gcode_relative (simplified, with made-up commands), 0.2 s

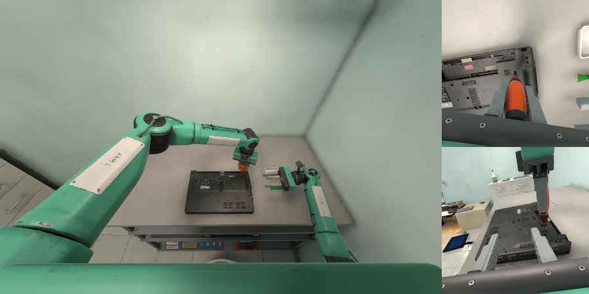R 525 -229 119, 0 99 -12, 100 1 0, 50. L 595 -120 126, 0 0 -100, -33 -94 0, 26. Base. Head 0 46. Camera 135 -2 760, 69 0 -72, 0 -100 0

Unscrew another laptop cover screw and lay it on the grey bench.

T2 G91 G1 X0.4 Y-0.1 Z0.0 A0.4 B0.1 C25.6 S0.0
